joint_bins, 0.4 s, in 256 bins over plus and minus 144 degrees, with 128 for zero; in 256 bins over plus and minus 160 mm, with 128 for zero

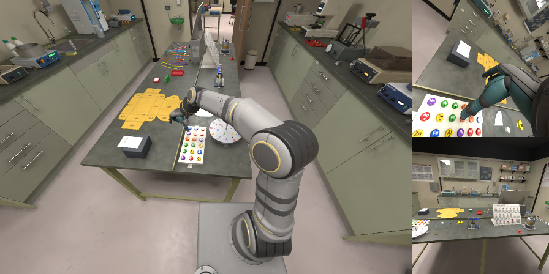R joints -3 17 28 94 18 40 -44, 465 286 233, 1 1 -100, 49 87 2, 60, tips 13 -10 103, 13 89 104, 5 36 62. Torso joints 570. Base. Head 0 50. Camera 16 161 688, 64 0 -77, 0 -100 0

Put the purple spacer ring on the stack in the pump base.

128 128 128 128 128 128 128 191 128 128 128 128 128 128 128 128 128 128 130 152 125 128 128
